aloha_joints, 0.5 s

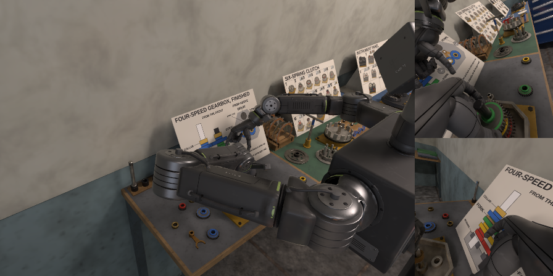R joints 71 40 -80 87 96 -47 6, 557 -68 152, -27 33 -91, 77 63 0, 48, tips 13 -2 105, 13 81 105, 6 36 62, -9 34 55, -18 33 50. L joints 89 31 -115 112 60 -31 51, 429 -24 106, -19 -15 -97, -64 77 0, 30, tips 14 -9 105, 13 -67 105, 6 -37 53, -9 -36 47, -18 -35 43. Torso joints 811. Base. Camera -58 611 825, 62 -54 -57, -64 -77 3
[1.555, 0.541, -2.003, 1.957, 1.039, -0.535, 0.898, 0.37, 0.014, -0.009, 0.105, 0.013, -0.067, 0.105, 0.006, -0.037, 0.053, -0.009, -0.036, 0.047, -0.018, -0.035, 0.043, 1.234, 0.697, -1.395, 1.517, 1.684, -0.823, 0.110, 0.59, 0.013, -0.002, 0.105, 0.013, 0.081, 0.105, 0.006, 0.036, 0.062, -0.009, 0.034, 0.055, -0.018, 0.033, 0.050, 0.811, 0.000, 0.000, 0.000]

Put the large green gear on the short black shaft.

[1.544, 0.543, -2.003, 1.952, 1.027, -0.531, 0.898, 0.39, 0.013, -0.008, 0.105, 0.013, -0.069, 0.105, 0.006, -0.037, 0.053, -0.009, -0.036, 0.046, -0.018, -0.035, 0.043, 1.234, 0.697, -1.395, 1.517, 1.684, -0.824, 0.110, 0.60, 0.013, -0.002, 0.105, 0.013, 0.081, 0.105, 0.006, 0.037, 0.061, -0.009, 0.034, 0.055, -0.018, 0.033, 0.050, 0.811, 0.000, 0.000, 0.000]
